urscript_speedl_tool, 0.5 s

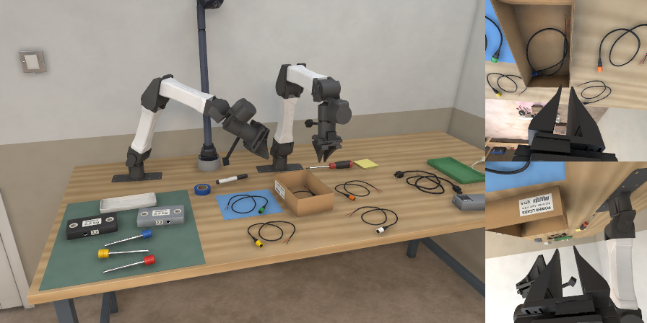R 78 540 1253, 79 55 27, -33 2 94, 26. L 275 529 1198, 5 99 -15, 99 -2 15, 16. Camera 692, 0 41 91, 100 0 0

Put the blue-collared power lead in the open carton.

speedl(in_tool([0.013, 0.009, -0.004, -0.04, 0.03, 0.01]), a=5) # right
rq_move(166) # right
speedl(in_tool([0.000, 0.000, 0.000, 0.00, 0.00, 0.00]), a=5) # left
rq_move(200) # left
